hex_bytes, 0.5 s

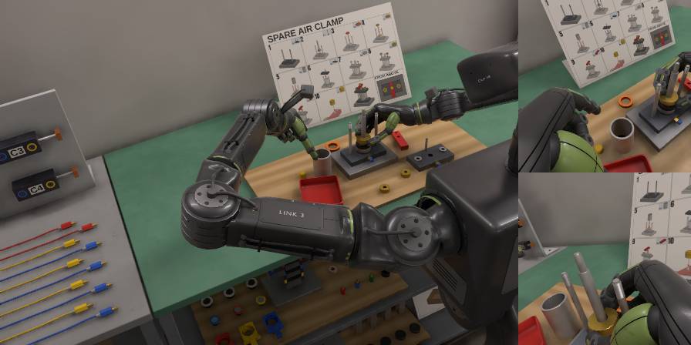R 179 816 1114, -75 52 -41, -58 -24 78, 27, tips 16 26 124, 21 63 124, 4 72 125, -13 64 121, -27 66 110. L 27 733 1003, 48 88 5, 11 0 -99, 70, tips 19 11 123, 15 -106 123, 6 -43 75, -10 -40 68, -22 -38 64. Base. Camera 910, -8 63 77, 99 12 0

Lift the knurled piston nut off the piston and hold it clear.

8658127D6800800800E007F280B8018008008008008008008008008008008008008C36E49257B48ED8578937ED70E81A7FD90881C8008008007FD7FF7EE8067F47DC800800800
